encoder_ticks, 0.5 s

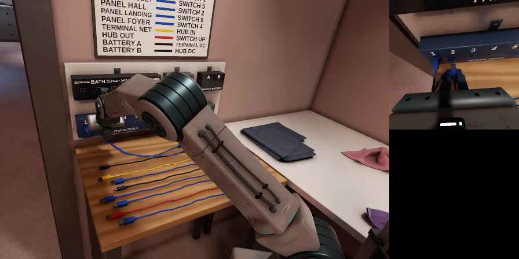R joints 8 47 -40 81 28 20 5, 652 -444 106, 40 -57 -72, -82 -57 0, 14. Torso joints 404. Base. Camera 300 335 555, 2 -89 -45, -99 -8 11
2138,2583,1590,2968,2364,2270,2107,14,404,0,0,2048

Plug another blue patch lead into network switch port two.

2161,2597,1594,2916,2358,2324,2103,0,404,0,0,2048
